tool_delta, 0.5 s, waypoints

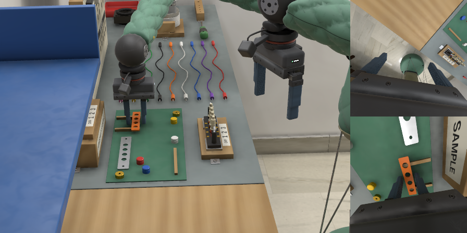R -129 773 1451, 0 100 0, -100 0 -2, 32. L 189 524 1052, 0 100 0, -41 0 91, 110. Camera 790, -1 47 88, 100 2 0

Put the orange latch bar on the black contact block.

R499500499500500500482 L500500500
